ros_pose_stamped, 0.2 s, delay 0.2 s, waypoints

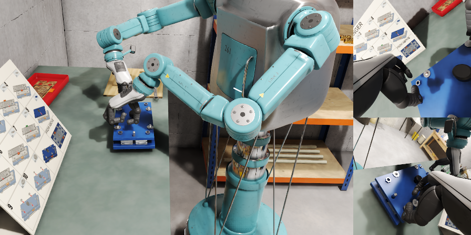R 462 -166 79, 0 0 -100, 0 100 0, 12, tips 17 28 107, 17 67 108, 6 43 74. L 525 8 83, -1 0 -100, -97 24 0, 13, tips 17 -27 107, 17 -66 108, 6 -44 74. Base. Camera 799 901 635, -40 -78 -49, -90 43 5
right_pose: {position: {x: 0.4615, y: -0.1660, z: 0.0794}, orientation: {x: -0.001, y: -1.000, z: 0.002, w: 0.001}}
right_gripper: {position: 0.0122}
right_thumb: {thumb_x: 0.0174, thumb_y: 0.0277, thumb_z: 0.1068}
right_index: {index_x: 0.0173, index_y: 0.0665, index_z: 0.1077}
right_middle: {middle_x: 0.0064, middle_y: 0.0434, middle_z: 0.0738}
left_pose: {position: {x: 0.5249, y: 0.0084, z: 0.0833}, orientation: {x: 0.616, y: -0.787, z: -0.001, w: 0.003}}
left_gripper: {position: 0.0126}
left_thumb: {thumb_x: 0.0169, thumb_y: -0.0273, thumb_z: 0.1067}
left_index: {index_x: 0.0173, index_y: -0.0661, index_z: 0.1076}
left_middle: {middle_x: 0.0062, middle_y: -0.0436, middle_z: 0.0741}
base: {forward: 0.0000, left: 0.0000, turn_left: 0.000}

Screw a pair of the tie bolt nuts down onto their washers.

right_pose: {position: {x: 0.4733, y: -0.1739, z: 0.0754}, orientation: {x: 0.144, y: -0.990, z: 0.001, w: 0.001}}
right_gripper: {position: 0.0132}
right_thumb: {thumb_x: 0.0174, thumb_y: 0.0280, thumb_z: 0.1069}
right_index: {index_x: 0.0171, index_y: 0.0664, index_z: 0.1076}
right_middle: {middle_x: 0.0064, middle_y: 0.0435, middle_z: 0.0732}
left_pose: {position: {x: 0.5338, y: 0.0085, z: 0.0753}, orientation: {x: 0.649, y: -0.761, z: 0.000, w: 0.000}}
left_gripper: {position: 0.0125}
left_thumb: {thumb_x: 0.0170, thumb_y: -0.0283, thumb_z: 0.1057}
left_index: {index_x: 0.0173, index_y: -0.0658, index_z: 0.1076}
left_middle: {middle_x: 0.0059, middle_y: -0.0438, middle_z: 0.0744}
base: {forward: 0.0000, left: -0.0002, turn_left: 0.001}
